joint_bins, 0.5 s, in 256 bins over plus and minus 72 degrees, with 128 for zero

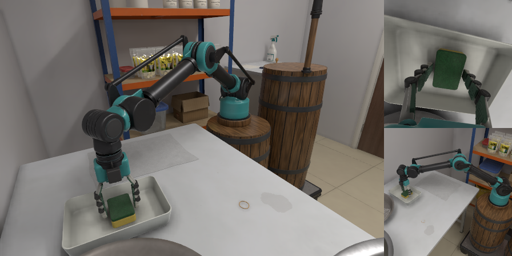R joints -29 62 106 0 90 -56, 969 388 34, -1 -1 -100, -100 8 1, 76. Camera 1024 942 498, -44 -81 -40, -87 49 -3

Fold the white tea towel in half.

133 117 120 128 128 123 143
